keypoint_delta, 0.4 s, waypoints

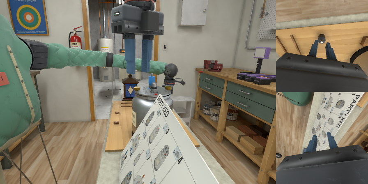R 1 45 364, -1 100 0, 76 0 65, 34. L 200 343 961, -1 100 0, -22 0 -98, 26. Base. Camera 1189, 0 27 96, 100 -1 0

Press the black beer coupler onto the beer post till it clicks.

R500500500 L499527500 B500500500
